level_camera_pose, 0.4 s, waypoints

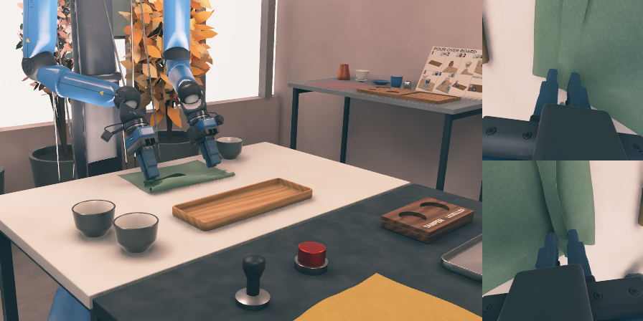R -232 444 1397, 35 84 -41, 54 -54 -64, 16. L -72 444 1533, 35 84 -42, -54 55 64, 16. Base. Camera 1316, 1 27 96, 100 -2 0
R442611599535584459554446436016 L482611633535584458446555564016 B500500500

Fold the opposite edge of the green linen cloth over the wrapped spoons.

R434606608521595475561468428020 L474606643520595476439532573020
